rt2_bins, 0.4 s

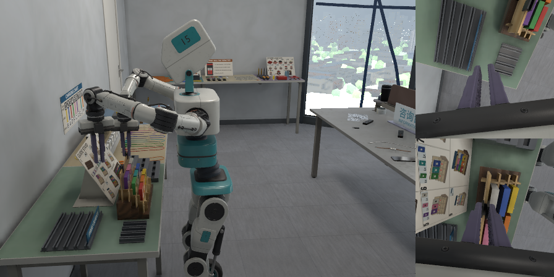R 384 49 227, 1 1 -100, -100 2 -1, 13. L 452 372 321, 1 -1 -100, -91 -41 -1, 14. Base. Camera 157 1817 864, -9 -95 -31, -100 10 0

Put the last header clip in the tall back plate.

0 129 122 150 128 128 128 195 157 157 89 130 130 66 215 128 128 128
